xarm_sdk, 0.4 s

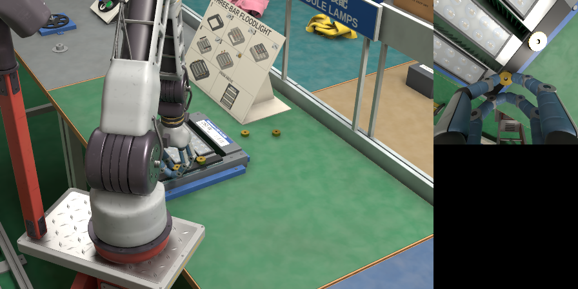R 606 85 74, -1 0 -100, 7 -100 0, 16, tips 17 -15 146, 18 17 146, -18 5 142, -18 -5 142. Base. Camera -666 -590 1128, 76 33 -56, 40 -92 0
arm.set_servo_cartesian([606.5, 84.6, 74.5, -179.9, 0.4, 3.8])
arm.set_gripper_position(108)
arm.move_thumb(17.2, -15.5, 145.9)
arm.move_index(18.4, 16.6, 146.0)
arm.move_middle(-18.4, 4.9, 141.8)
arm.move_ring(-18.4, -4.5, 141.7)
base.move(0.0, 0.0, 0.0)

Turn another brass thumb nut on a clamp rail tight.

arm.set_servo_cartesian([606.2, 87.8, 74.5, -180.0, 0.4, -8.6])
arm.set_gripper_position(9)
arm.move_thumb(18.4, 15.9, 127.4)
arm.move_index(16.4, -26.3, 118.0)
arm.move_middle(-18.4, -25.0, 121.7)
arm.move_ring(-18.4, 25.1, 120.8)
